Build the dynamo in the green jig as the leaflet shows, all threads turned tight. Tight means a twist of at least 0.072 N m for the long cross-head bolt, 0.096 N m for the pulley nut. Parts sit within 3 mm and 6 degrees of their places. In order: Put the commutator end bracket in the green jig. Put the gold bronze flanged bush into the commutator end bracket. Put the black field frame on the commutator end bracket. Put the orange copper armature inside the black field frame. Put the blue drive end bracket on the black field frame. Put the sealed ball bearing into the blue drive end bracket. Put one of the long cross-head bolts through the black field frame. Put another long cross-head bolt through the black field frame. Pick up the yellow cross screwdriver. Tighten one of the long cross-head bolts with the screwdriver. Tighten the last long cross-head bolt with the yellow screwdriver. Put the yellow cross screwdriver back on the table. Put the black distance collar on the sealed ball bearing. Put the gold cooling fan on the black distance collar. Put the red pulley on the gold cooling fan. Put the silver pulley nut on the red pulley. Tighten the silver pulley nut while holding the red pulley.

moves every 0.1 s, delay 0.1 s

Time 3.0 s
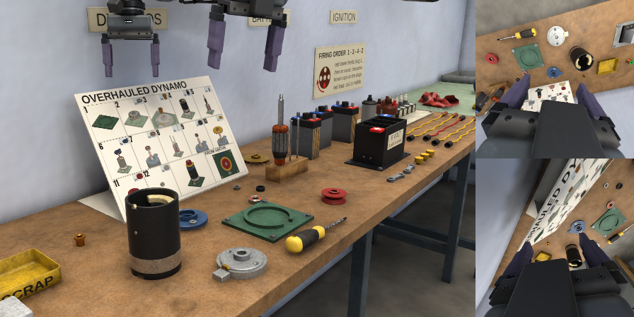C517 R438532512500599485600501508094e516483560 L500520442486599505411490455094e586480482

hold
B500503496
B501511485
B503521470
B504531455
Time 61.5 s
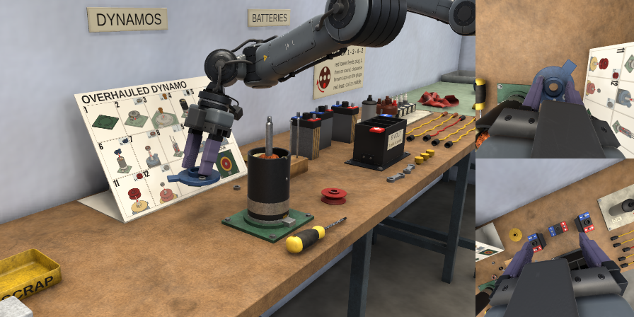C517 R570524615474591533579500561094e636498527 L478571474473593477435500576045e545497425

L521454502499518500500e457483452
L523456501500519499500e447474452
L526457501499521499500e446468457
L530459501499524500500e450466466
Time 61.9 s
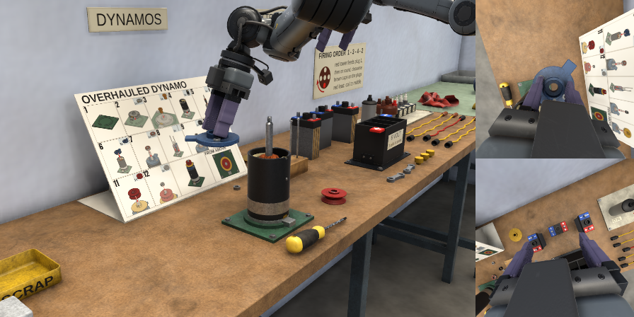C517 R570524615474591533579500561094e636498527 L487553475468593485456500590045e530490409

L533465501500527500500e462468474
L536473501500529500500e472472479
L536481502499528500500
L533487502499526500500
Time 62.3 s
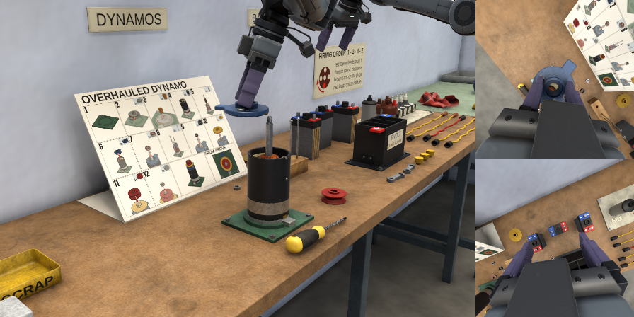C517 R570524615474591534579500561094e636498527 L503540475464593498496500600045e513476396

L524494502500520500500
L516500501500513499500
L509504501500506499500
L503505501500502500500
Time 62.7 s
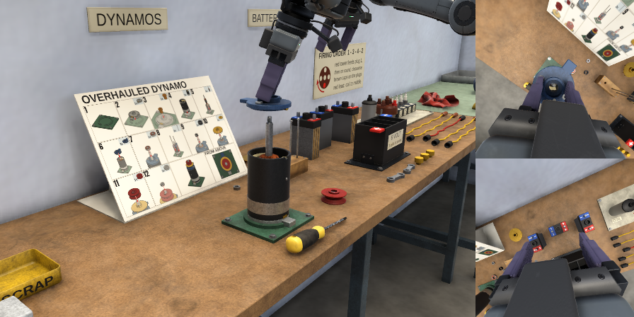C517 R570524615474591534579500561094e636498527 L512538476466594507522501597045e508470393

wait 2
L500500500
hold
L499501500
L499508502501499500500
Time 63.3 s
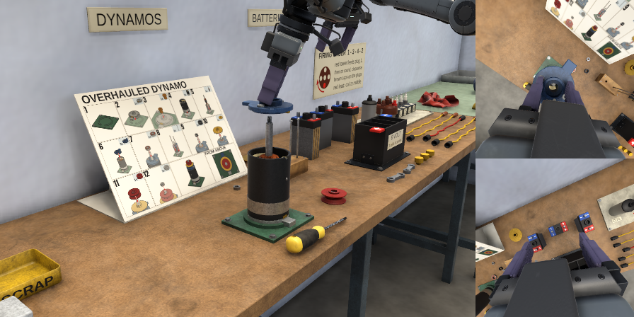C517 R570524615474591534579500561094e636498527 L512539476465594507523501597045e509471393

L499517503
L500525501
L499530500
L499532499
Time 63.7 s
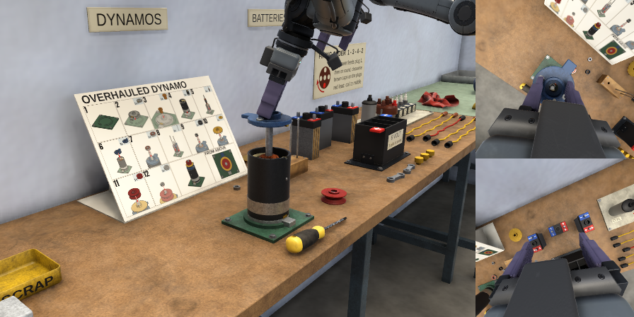C517 R570524615474591534579500561094e636498527 L512550477466594508522500598045e528480390

L499531499
L499525499
L500518500
L500511500
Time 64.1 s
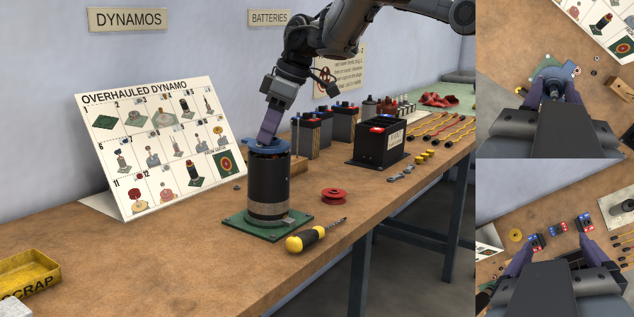C517 R570524615474591534579500561094e636498527 L512561477465594508522500598045e541483390

L500506500
L500503500
hold
hold
L500500500
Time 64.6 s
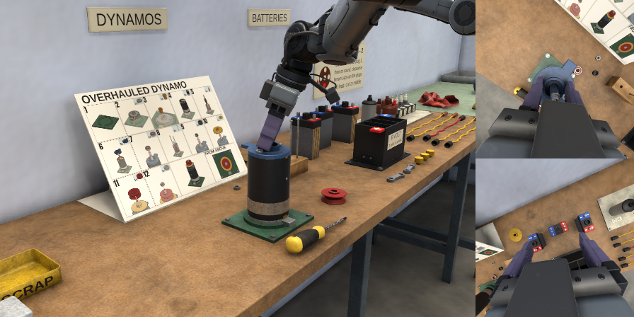C517 R570524614474591534579500561094e636498527 L512563477466594508522500598045e542484390

hold
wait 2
L500500500500500500511
hold
hold
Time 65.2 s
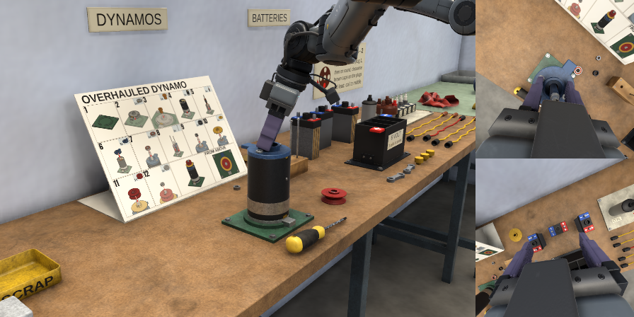C517 R570524615474591534579500561094e636498527 L512563477466594507522500598045e542484390

hold
hold
hold
L500497501
L500490500
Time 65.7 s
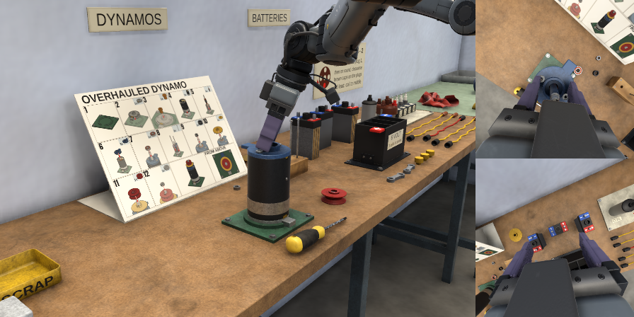C517 R570524615474591534579500561094e636498527 L512563477466594508522500598056e542484390

L499480500
L499469501
L500463501
L500464501
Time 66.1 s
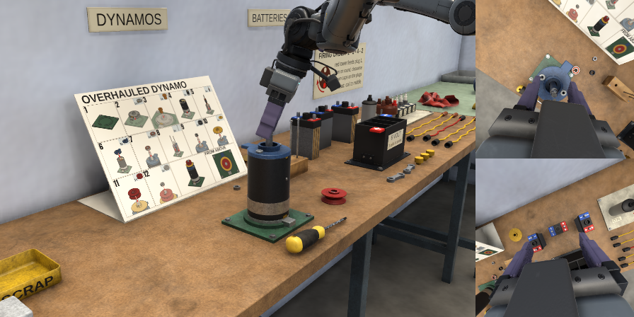C517 R570524615474591534579500561094e636498527 L512552477466594508522500597056e529480390

L499470500
L499478499
L501486498
L501492499
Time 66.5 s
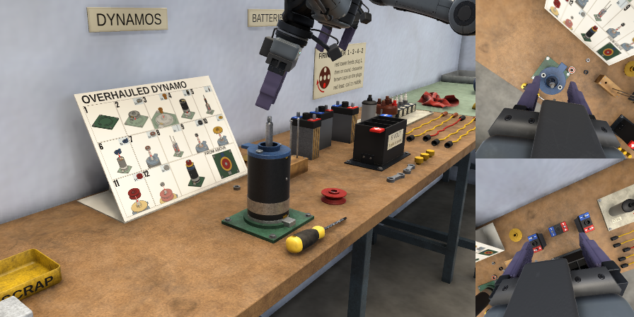C517 R570524615474591534579500561094e636498527 L512541477465593508522500598056e511473394

L500495500
hold
hold
hold
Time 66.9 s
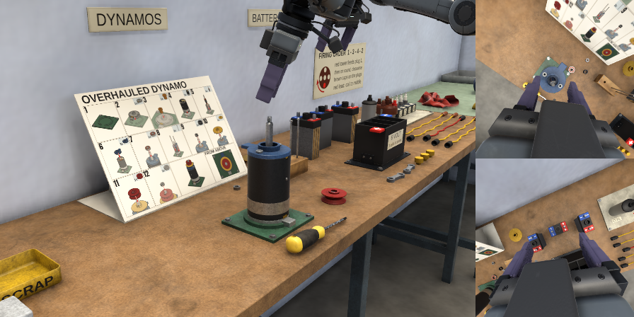C517 R570524615474591534579500561094e636498527 L512538477466594508522500598056e507471395

B500500502
B500500509
B500500520
B500500531
B500500542
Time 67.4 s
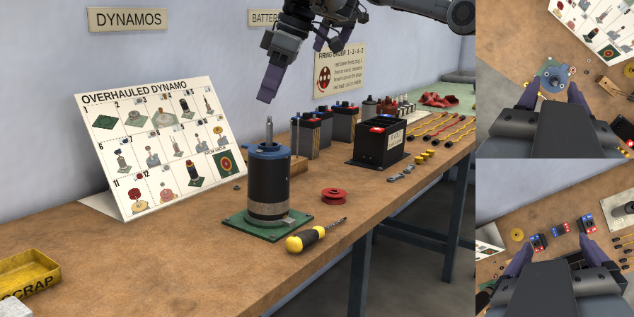C517 R564524613473591532577500564094e633498529 L512538473465594506518500598056e512471389

B499500552
B499499561
B499499567
B500500572
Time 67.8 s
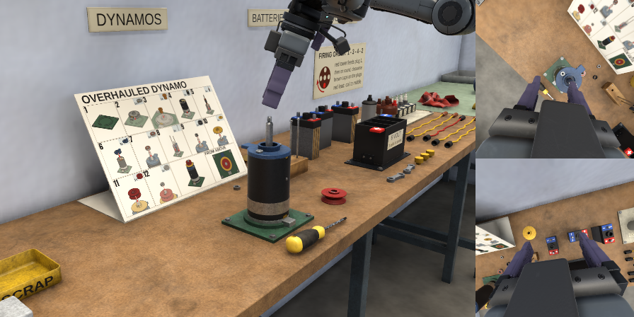C517 R545524606469591528567500574094e626498532 L514538460465594501504500600056e524471379

B500500575
B499500577
B499499576
B500499574
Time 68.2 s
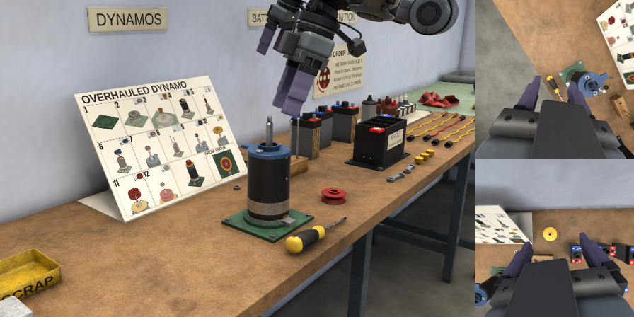C517 R514524587462591519546500589094e610498537 L521538438466594492478500598056e555471360

B500500570
B499500564
B499500556
B500500547
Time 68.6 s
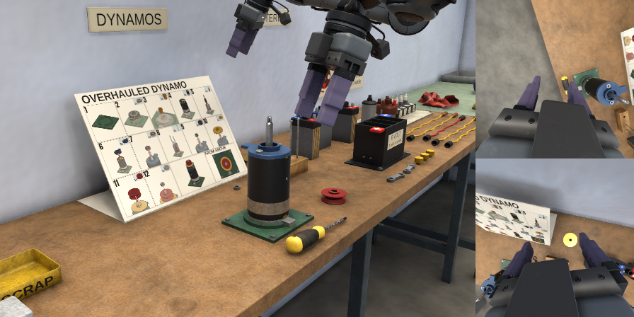C517 R493524566459591511526500597094e598498537 L531538422468594485458500591056e579471353

B500500538
B500500527
B500500515
hold
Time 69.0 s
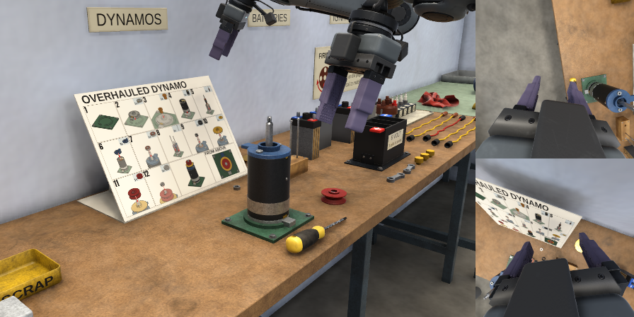C517 R484524555458591507516500599094e593498536 L536538415470594482450500586056e589471352

hold
hold
hold
R499509494500494500460
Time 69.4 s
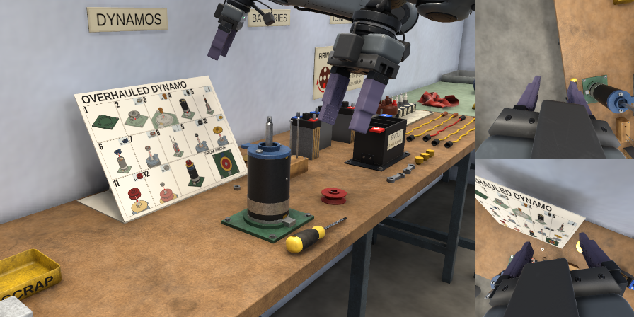C517 R484524554458591507516500599094e592498536 L537538414470594482449500586056e590471352

R498519487500486499500
R497528480500479498500
R496535476500474498500
R496539474500471498500
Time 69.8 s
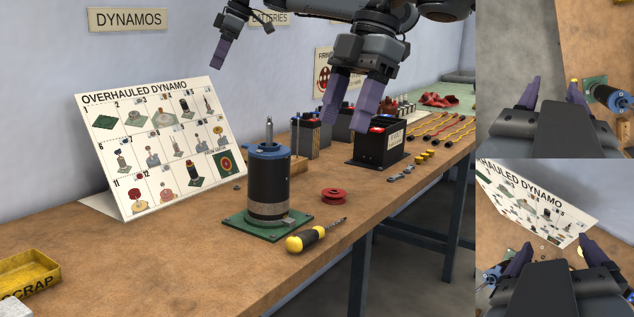C517 R483534548460591497491500600080e590498527 L537538414470594482449500586056e590471352

R497540473501470498500
R499538473501470498500
R502536475501470498500
R504533475501470498500
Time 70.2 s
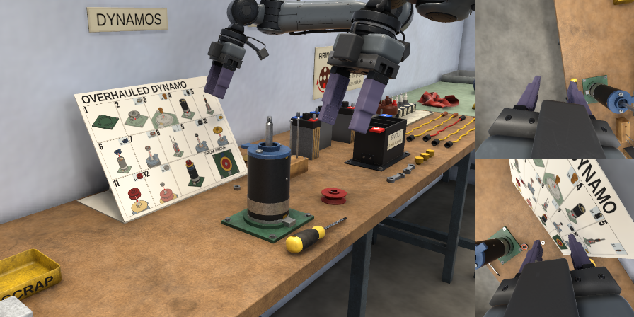C517 R482551536468593481448500585054e584497527 L537538414470594482449500586056e590471352

R508531474501470498500
R511528475501470499500
R514525476502470499500
R517522477502470499500
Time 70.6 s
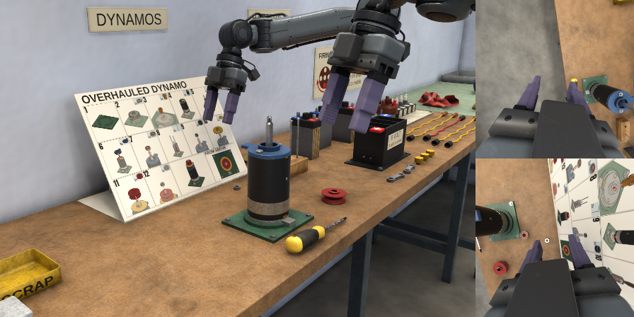C517 R486565525482594471415500553054e579497532 L537538414470594482449500586056e590471352

R520519477502470499500
R523516477502470499500
R525514477502471499500
R527514477502471500500
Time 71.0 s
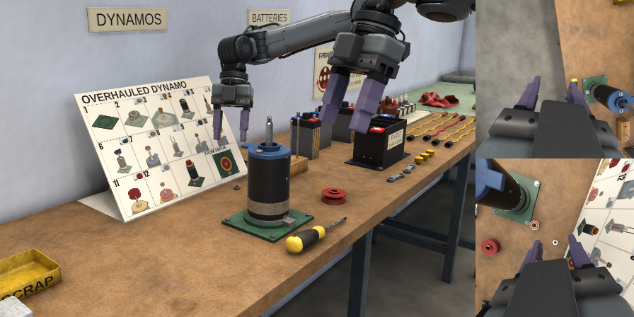C517 R494572516495595469401500514054e577497536 L537538414470594482449500586056e590471352

R526516479502471500500
R522524482502475500500
R516531486501481500500
R511529493500489500500
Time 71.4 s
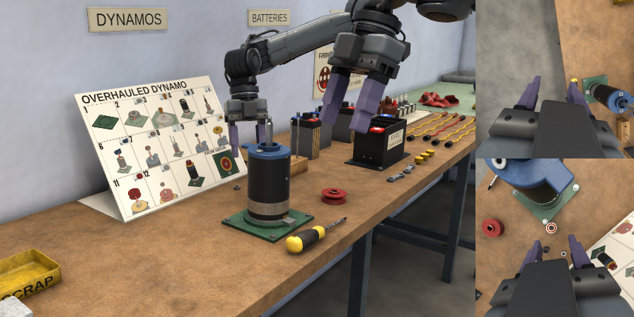C517 R505580507508596473404500472054e576497540 L537538414470594482449500586056e590471352

R504521498500496500500
R500513500
R500507500
R500503500
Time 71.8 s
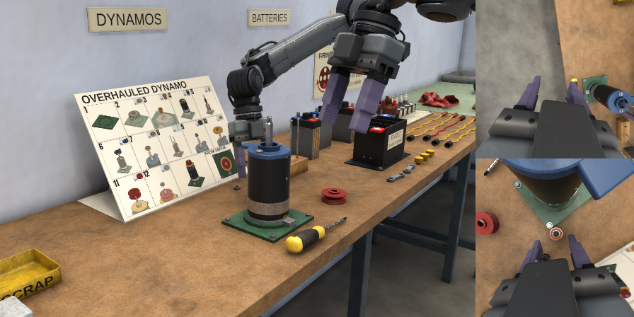C517 R508591505511596474407500462054e572496543 L537538414470594482449500586056e590471352

hold
hold
R501507496
R502516492
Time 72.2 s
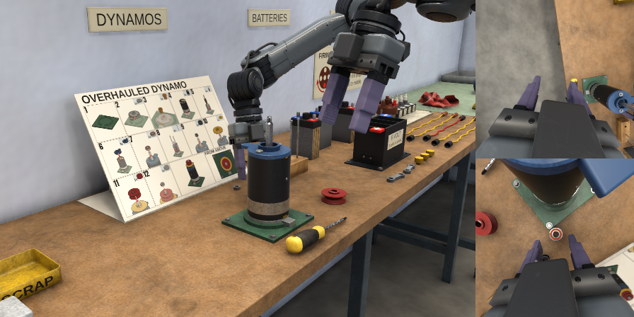C517 R508591505511596474407500463054e572496543 L537538414470594482449500586056e590471352

R501519490
R501520492
R501517495500499501500
R501514498500499501460
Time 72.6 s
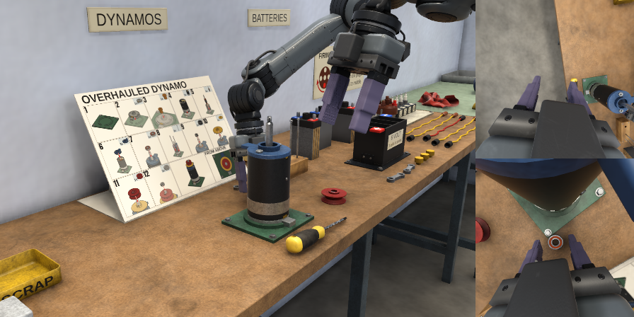C517 R509599501511596474407500463054e568495541 L537538414470594482449500586056e590471352

R500509500500500500460
R500505500501500500460
R500502500
R500501500500500500500
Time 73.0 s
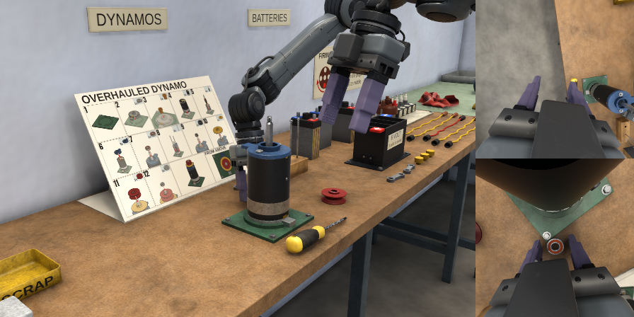C517 R509603501510596475408500462054e565494539 L537538414470594482449500586056e590471352

R499500500500500500460
hold
hold
hold
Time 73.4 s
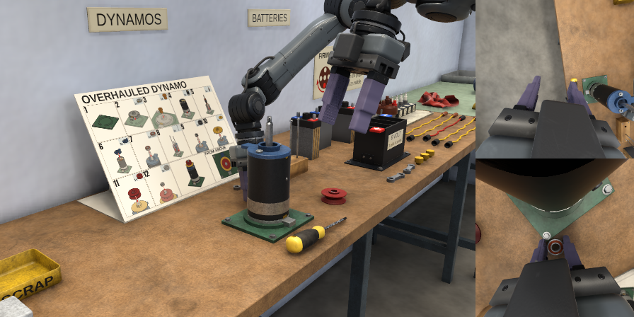C517 R509604501510596475408500462034e565494539 L537538414470594482449500586056e590471352

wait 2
Re494498506
Re487495511
Re485493511
Re485493509
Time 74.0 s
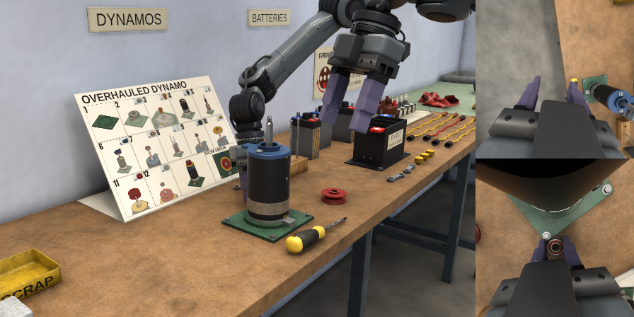C517 R509604501510596475408500462034e560492543 L537538414470594482449500586056e590471352

Re485493508
Re486493507
Re486492506
Re486492505
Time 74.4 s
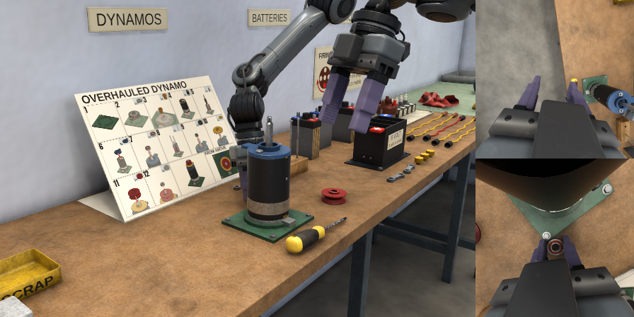C517 R509604501510596475408500462034e554489546 L537538414470594482449500586056e590471351

Re487492504
Re487492504
Re487492503
Re488492503
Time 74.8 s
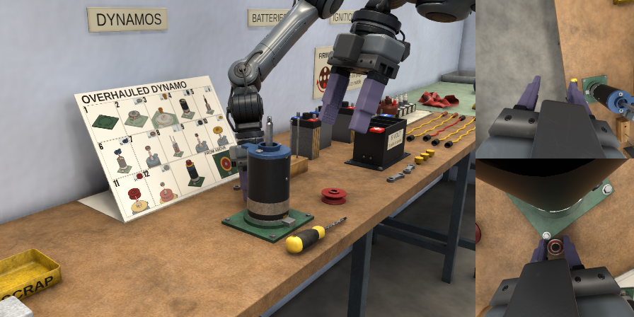C517 R509604501510596475408500462034e550486547 L537538414470594482449500586056e590471352

Re488492502
Re488492502
Re489492501
Re489491501
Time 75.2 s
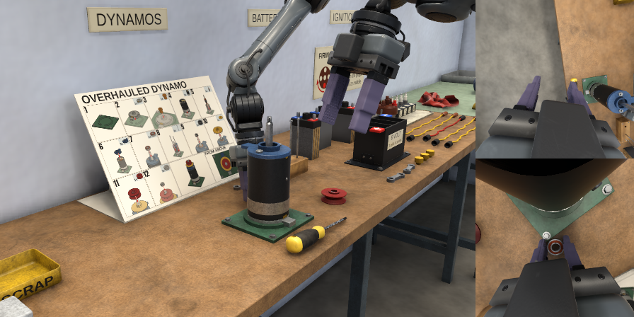C517 R509604501510596475408500462034e543482548 L537538414470594482449500586056e590471351

Re488491501
Re489491500
Re489491499
R500500499e489490498
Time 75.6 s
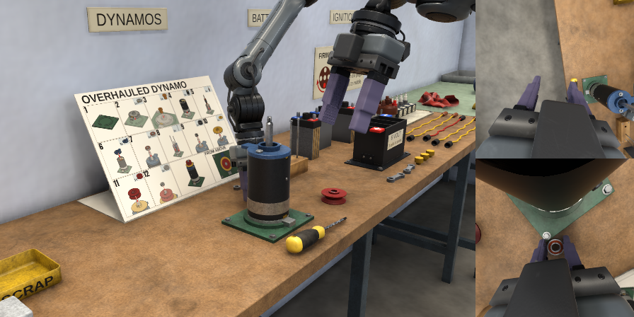C517 R509604501510596475408500462034e539479548 L537538414470594482449500586056e590471351

Re489490498
R500497499e490490501
R500487499e490487513
R500474500e489483526
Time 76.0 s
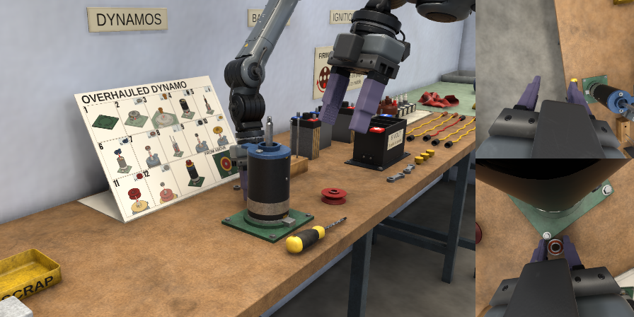C517 R509601500510596475408500462034e533473550 L537538414470594482449500586056e590471352

R500462502e489477534
R500453501e490473536
R499448500e491472534
R499448499499501499500e493473530
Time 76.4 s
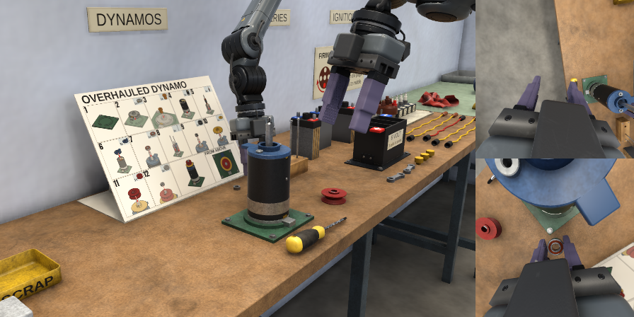C517 R509585501510596475407500462033e530466561 L537538414470594482449500586056e590471352

R498448496499503499500e494475525
R496449492500507500500e495478519
R492453484500515500500e496484511
R488460478500522499500
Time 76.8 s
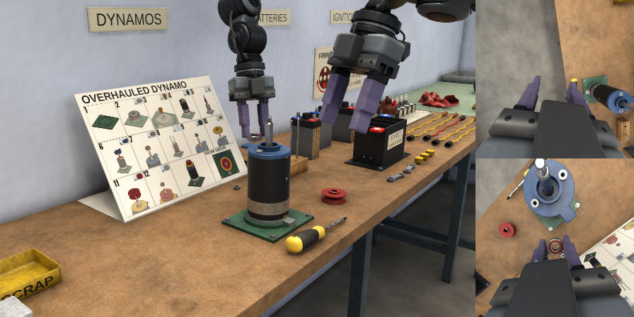C517 R508562498507596474404499471033e527454573 L537538414470594482449500586056e590471351

R486472474500527499500
R486481472500530500500
R490486473500531500500
R494487476500531500500
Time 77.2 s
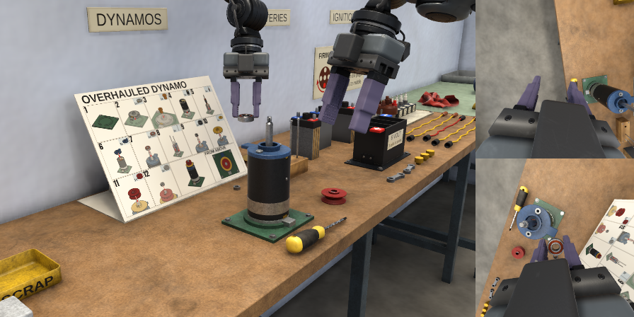C517 R501549486495596473402500518033e526454570 L537538414470594482449500586056e590471352

R500487480500531500500e499507489
R507488484499531500500e500507490
R513488488500531500500
R517488490500530500500
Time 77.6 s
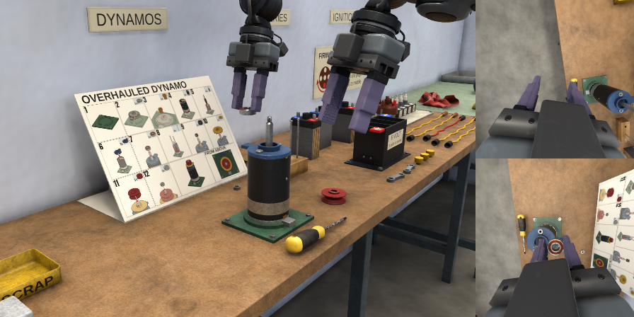C517 R504544478483596478421500561033e526458566 L537538414470594482449500586056e590471352

R519489492500529499500e500508486
R518491494500526499500e497505484
R513496496500519500500
R509501498500512500500
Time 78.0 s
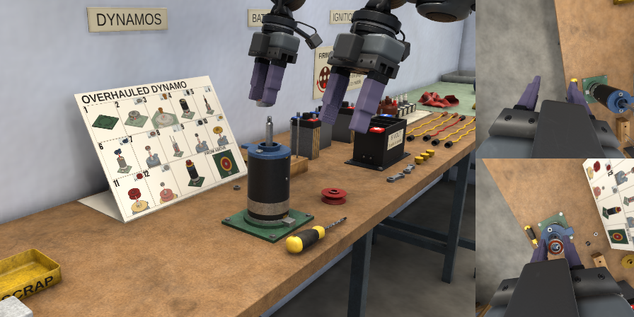C517 R511540476477596486449500586033e526462560 L537538414470594482449500586056e590471352

R505504499500506500500
R501505500
R500504500
hold
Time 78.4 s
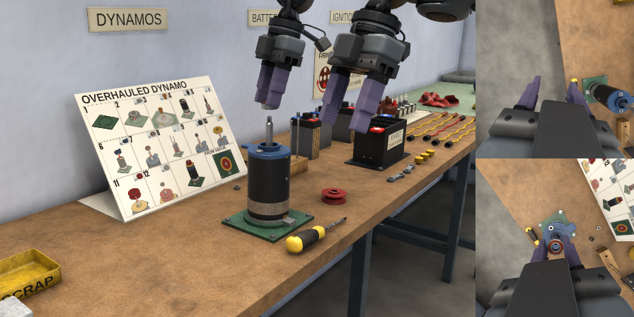C517 R512542475476596487453500588033e527463559 L537538414470594482449500586056e590471352

hold
R500507500
R499515500
R500517499
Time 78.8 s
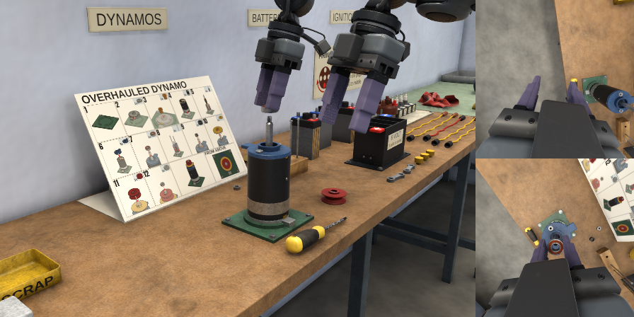C517 R512544475476596487453500588033e527464559 L537538414470594482449500586056e590471352

R500515500
R500513500
R500512501
R500512500
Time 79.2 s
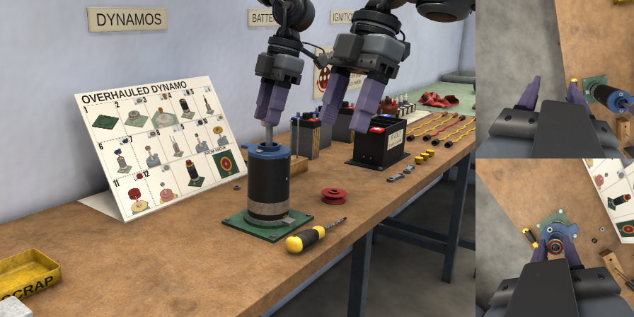C517 R512551475476596487453500588034e529466559 L537538414470594482449500586056e590471352

R500513500
R500510500
R500506500
hold
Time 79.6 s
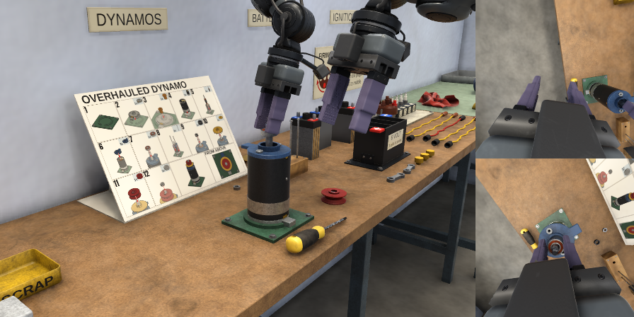C517 R512555475476596487453500588034e530467559 L537538414470594482449500586056e590471352

hold
hold
R500501501501500499510
R500500501501500499508
hold
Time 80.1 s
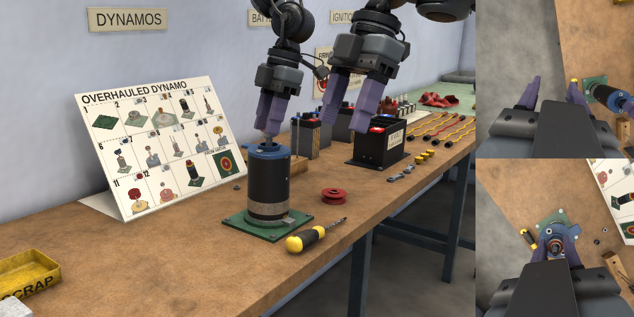C517 R512555475476596487453500588034e530467558 L537538414470594482449500586056e590471352

R501499500
R501495500500500499500e496496498
R501492500501500497500
R501494501504500493500
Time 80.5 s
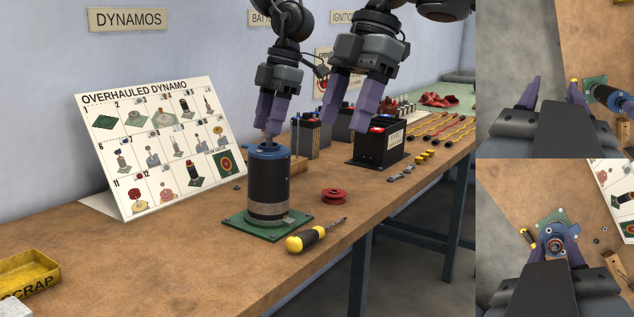C517 R513555475477597487453500588042e529467558 L537538414470594482449500586056e590471352

R502499501506500489500
R503500501506500488500
R503500501505500490500e491494481
R502500501504500492500e490491485
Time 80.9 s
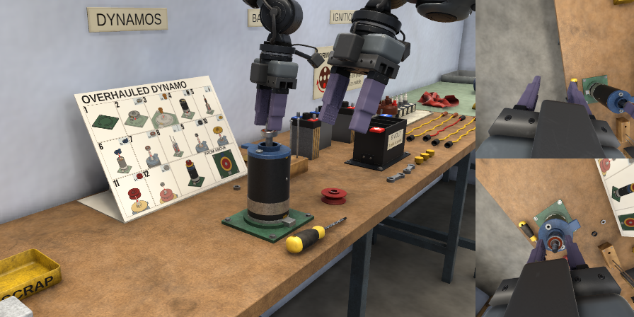C517 R513553476491599495453500588042e527466551 L537538414470594482449500586056e590471352

R501500501503500495478e491491489
R501500501502500497500
R500500501501500498500e495494495
Re496495497
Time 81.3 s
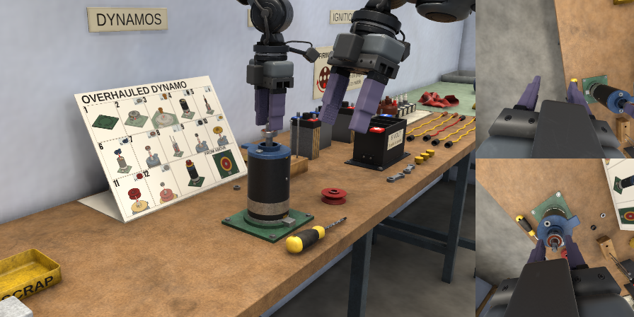C517 R514553476500600499453500588041e523462546 L537538414470594482449500586056e590471352

hold
hold
R501505499
R501509500501500500500
